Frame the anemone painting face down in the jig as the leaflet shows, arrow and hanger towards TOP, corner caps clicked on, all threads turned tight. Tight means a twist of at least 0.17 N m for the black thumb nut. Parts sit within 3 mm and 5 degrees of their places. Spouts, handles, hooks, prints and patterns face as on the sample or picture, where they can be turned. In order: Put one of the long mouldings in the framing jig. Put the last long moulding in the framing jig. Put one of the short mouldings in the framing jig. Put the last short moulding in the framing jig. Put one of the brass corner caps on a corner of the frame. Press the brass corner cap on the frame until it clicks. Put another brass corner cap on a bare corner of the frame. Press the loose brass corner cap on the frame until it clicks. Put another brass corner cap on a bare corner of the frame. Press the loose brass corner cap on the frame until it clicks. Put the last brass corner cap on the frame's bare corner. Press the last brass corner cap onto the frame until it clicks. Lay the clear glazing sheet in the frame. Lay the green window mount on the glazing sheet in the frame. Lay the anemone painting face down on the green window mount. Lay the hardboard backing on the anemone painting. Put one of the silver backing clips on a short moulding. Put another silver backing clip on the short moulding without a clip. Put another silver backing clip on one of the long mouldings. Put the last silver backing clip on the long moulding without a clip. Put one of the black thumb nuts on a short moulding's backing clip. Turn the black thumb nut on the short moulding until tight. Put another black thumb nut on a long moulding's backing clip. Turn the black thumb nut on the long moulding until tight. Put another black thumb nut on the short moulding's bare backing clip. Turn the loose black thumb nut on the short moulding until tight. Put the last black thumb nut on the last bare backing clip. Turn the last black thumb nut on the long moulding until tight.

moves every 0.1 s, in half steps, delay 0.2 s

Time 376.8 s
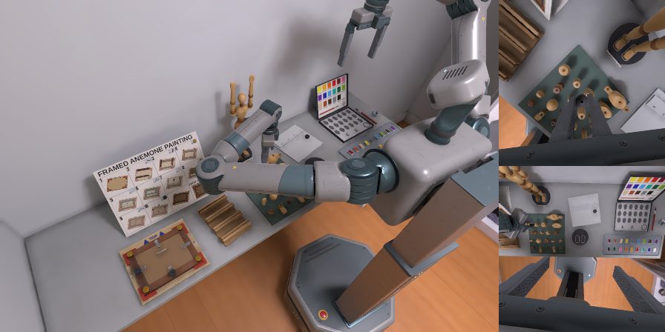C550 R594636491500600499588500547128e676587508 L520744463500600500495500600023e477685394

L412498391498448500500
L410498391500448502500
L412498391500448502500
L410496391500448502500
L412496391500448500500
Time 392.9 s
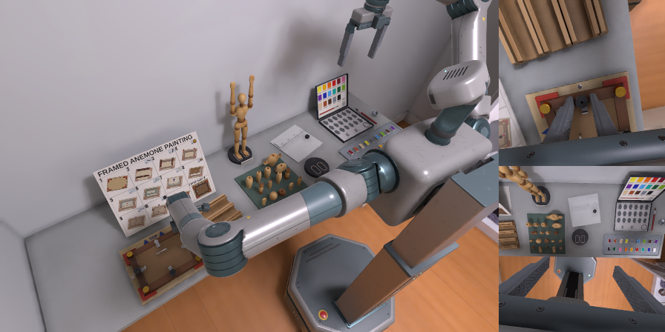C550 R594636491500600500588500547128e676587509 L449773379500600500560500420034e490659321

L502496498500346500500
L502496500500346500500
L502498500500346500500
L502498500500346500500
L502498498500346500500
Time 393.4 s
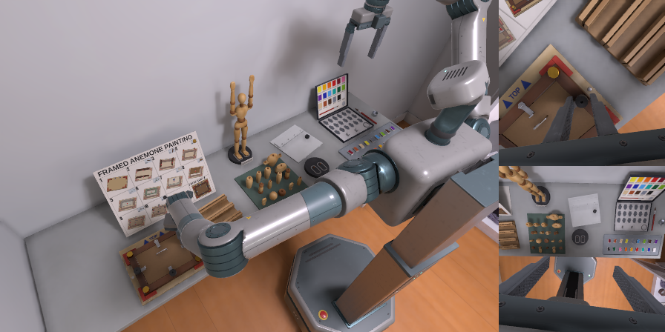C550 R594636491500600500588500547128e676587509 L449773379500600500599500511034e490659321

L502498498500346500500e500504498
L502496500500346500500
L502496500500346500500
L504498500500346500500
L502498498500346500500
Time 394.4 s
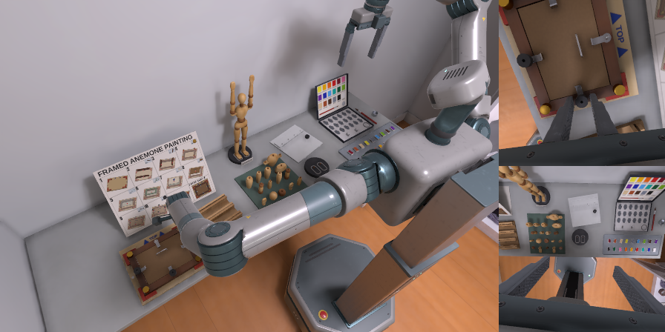C550 R594636491500600500588500547128e676587509 L449773379500600500444500583034e490659321

L502496498500354500500
L504496500500392500500
L502496500500436502500
hold
L502498498500492502467
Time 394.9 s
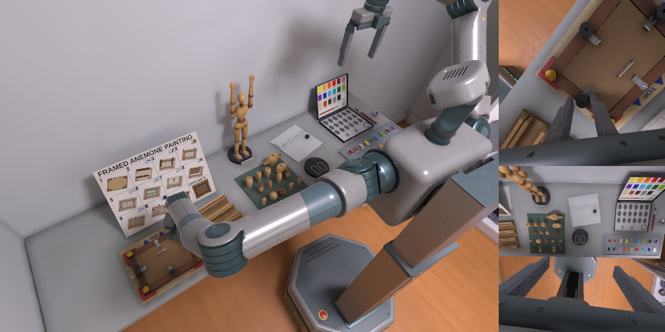C550 R594636491500600500588500547128e676587509 L449773379501600500400501504034e490659321

L502498498500498500500
hold
hold
L504498500500508500500
L504498500500546500500
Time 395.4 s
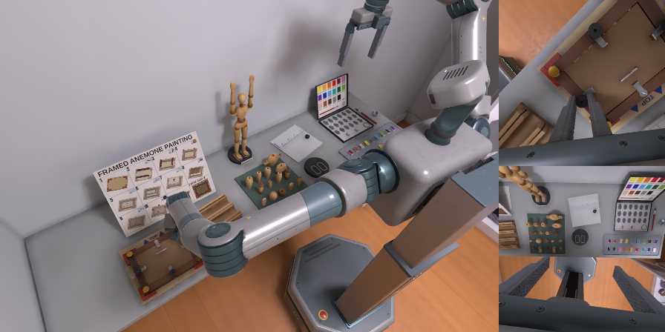C550 R594636491500600500588500547128e676587509 L449773379500600500400500497023e490659321

L504498500500590500500
L502498500500628500500
L502498500500644500500
L502498500500650500500
L502498500500652500500e500506498
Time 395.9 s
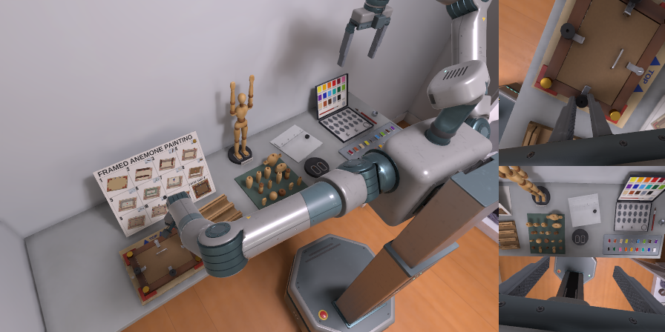C550 R594636491500600500588500547128e676587509 L449773379500600500409500542023e490659321

L502498500500654500500
L502498500500654500500
L502498500500654500500
L502498500500654500500
L502498500500654500500
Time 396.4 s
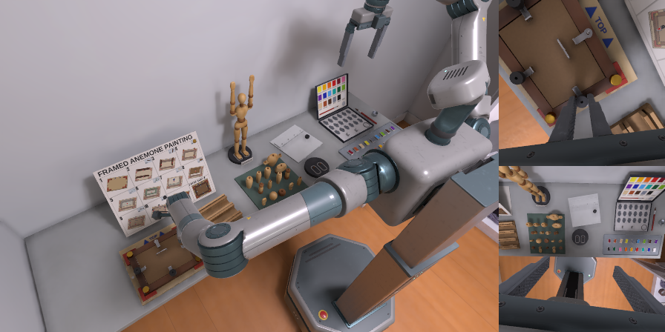C550 R594636491500600500588500547128e676587509 L449773379500600500489500599023e490659321

L502498500500654500500
L502498500500654500500
L504498500500654500500e500506498
L504498500500654500500
L504498500500654500500
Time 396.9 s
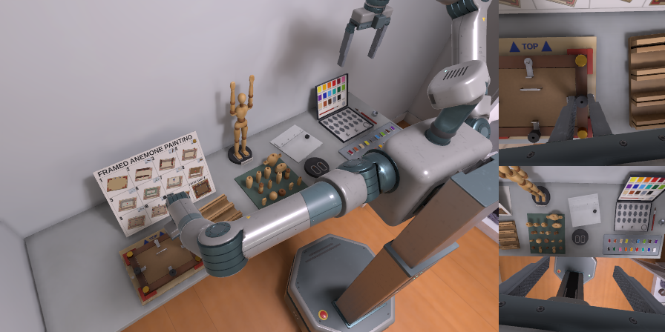C550 R594636491500600500588500547128e676587509 L449773379500600500580500561023e490659321

L504498500500654500500
L504498500500654500500
L504498500500654500500
L502498500500654500500
L502498500500654500500
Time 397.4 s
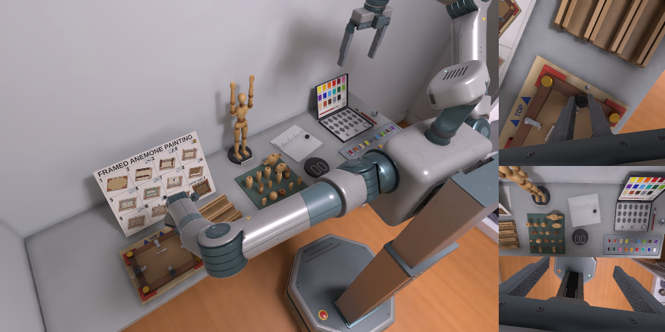C550 R594636491500600500588500547128e676587509 L449773379500600500593500463023e490659321

L502498500500654500500
L504498500500654500500e500506498
L504498500500654500500
L504498500500654500500
L504498500500646500500
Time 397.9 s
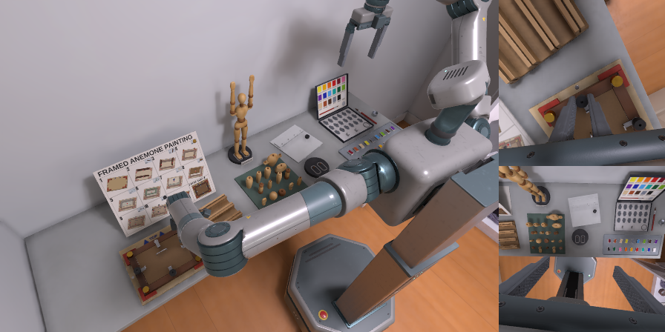C550 R594636491500600500588500547128e676587509 L449773379500600500515500401023e490659321

L504498500500608498500
L502498500500564498500
hold
hold
hold
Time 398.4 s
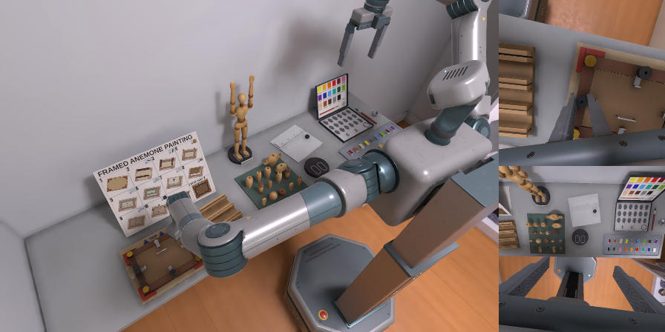C550 R594636491500600500588500547128e676587509 L449773379500600500442500418023e490659321

hold
L504498500502500500510
hold
L502498498500492500500
L502496498500454500500
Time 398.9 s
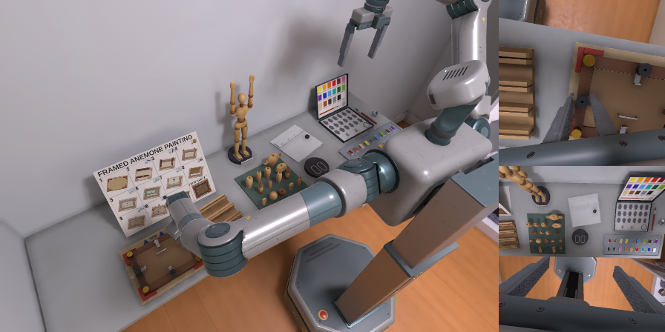C550 R594636491500600500588500547128e676587509 L449773380500600500440500420033e490659321

L502496498500410500500
L502496498500374502500
L502498498500356502500
L502498498500350500500e498506502
L502498498500346500500
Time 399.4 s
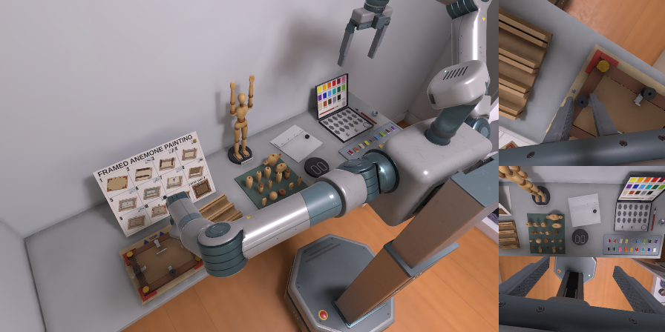C550 R594636491500600500588500547128e676587509 L449773379500600500482500402033e490659321

L502496500500346500500
L502498500500346500500
L502498500500346500500
L502498500500346500500
L502496500500346500500
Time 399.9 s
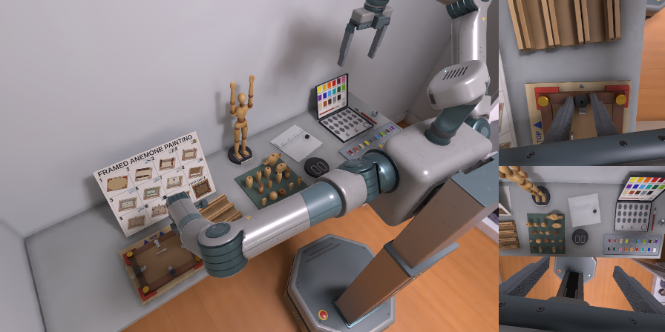C550 R594636491500600500588500547128e676587509 L449773379500600500575500434033e490659321

L502496498500346500500e498506502
L502496498500346500500
L502498498500346500500
L504498498500346500500
L502498500500346500500
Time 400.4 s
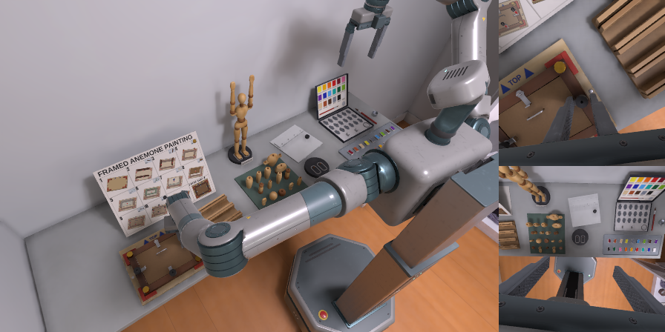C550 R594636491500600500588500547128e676587509 L449773379500600500595500531033e490659321

L502496500500346500500
L502498500500346500500e500506498
L502498500500346500500
L502498500500348500500
L502496500500348500500
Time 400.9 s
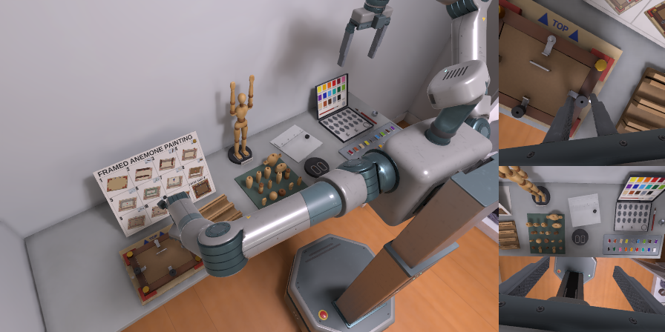C550 R594636491500600500588500547128e676587509 L449773379500600500522500598033e490659321

L504498498500346500500
L504496498500346500500
L502498498500346500500
L502496500500346500500
L502498500500354500500
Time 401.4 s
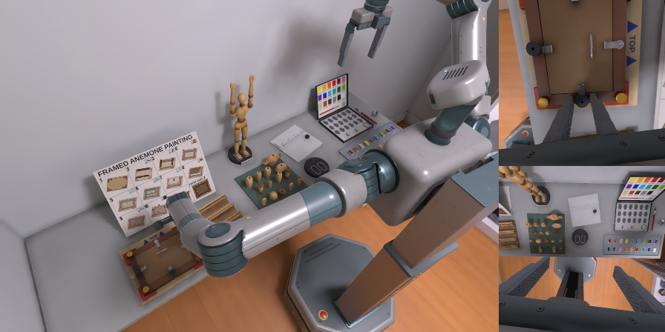C550 R594636491500600500588500547128e676587509 L449773379500600500428500569033e490659321

L502498500500392502500
Le500508498
L502496500500474502500
L502496500500490500467
hold
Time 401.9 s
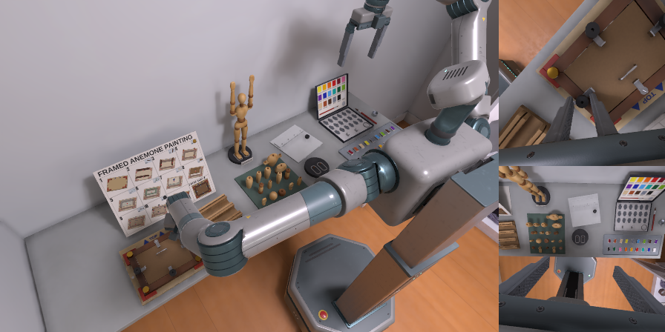C550 R594636491500600500588500547128e676587509 L449773379500600500400500500033e490659321

hold
hold
L502498498500508500500
L502498498500546500500
L502498498500592500500
L502498498500628500500
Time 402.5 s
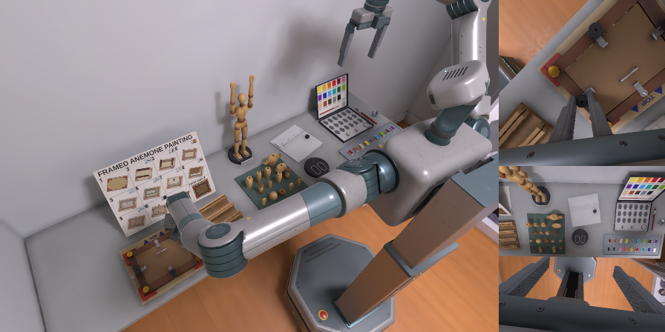C550 R594636491500600500588500547128e676587509 L449773379500600500400500498024e490659321

L502498498500644500500
L502498500500650500500
L502498500500652500500
L502498500500654500500
L502498500500654500500
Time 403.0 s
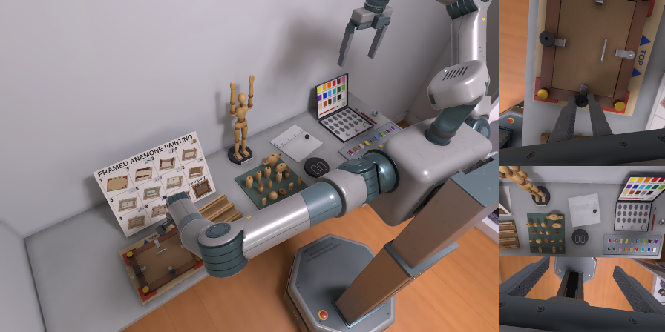C550 R594636491500600500588500547128e676587509 L449773379500600500426500567024e490659321

L502498500500654500500e500504498
L502498500500654500500
L502498500500654500500
L502498500500654500500
L502498500500654500500
